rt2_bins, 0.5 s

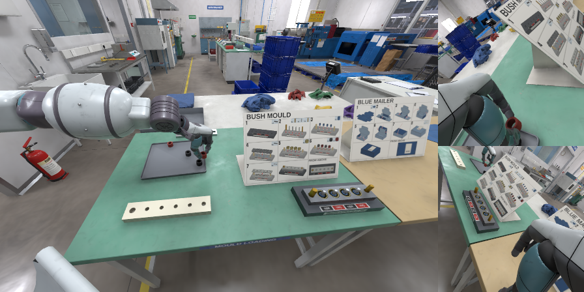R 776 -586 1034, 0 1 -100, 35 94 1, 45, tips 21 13 153, 21 103 155, 9 54 93. L 613 301 953, 1 0 -100, -98 22 -1, 9, tips 22 -37 152, 23 -78 154, 9 -56 79. Base. Head 26 39. Camera 221 37 1375, 70 33 -64, 43 -90 0

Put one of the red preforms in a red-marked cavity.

0 128 128 128 128 128 128 158 128 128 128 128 128 128 128 128 128 112 38 138 128 128 144 255 128 128 128 128 128 128 128 128 128 128 128 128 128 128
